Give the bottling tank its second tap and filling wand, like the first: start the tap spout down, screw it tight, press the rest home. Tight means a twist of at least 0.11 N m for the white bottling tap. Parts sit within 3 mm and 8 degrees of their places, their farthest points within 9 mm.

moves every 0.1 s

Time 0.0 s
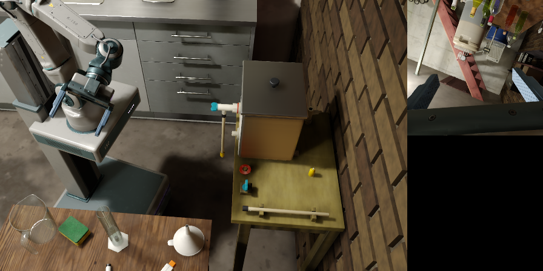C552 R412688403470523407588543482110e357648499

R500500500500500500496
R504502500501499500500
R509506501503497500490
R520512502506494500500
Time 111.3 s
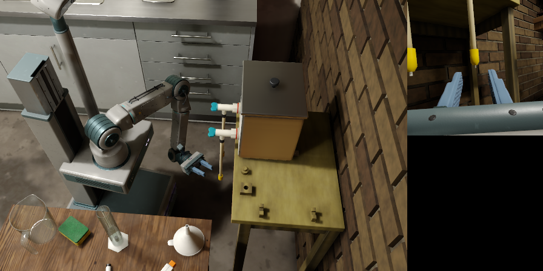C552 R498859474566464434430500429038e464799547

hold
hold
hold
hold
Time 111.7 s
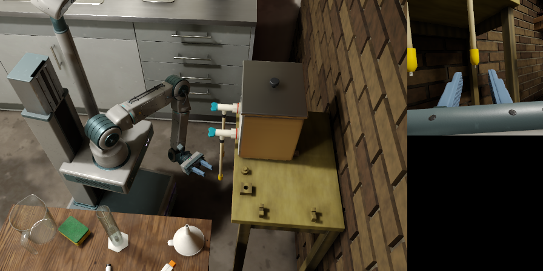C552 R498859474566464434430500429038e464799547

done
